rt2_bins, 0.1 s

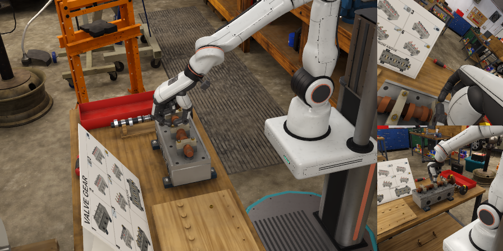R 561 -7 152, -1 0 -100, 96 -27 -1, 0, tips 24 54 155, 26 78 156, 9 64 89, -15 61 80, -32 59 72. Base. Camera 758 1172 958, -17 -81 -56, -97 24 -5

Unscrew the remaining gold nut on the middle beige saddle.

0 128 128 128 128 128 141 255 128 128 128 128 128 128 128 128 128 128 128 128 128 128 128 128 128 128
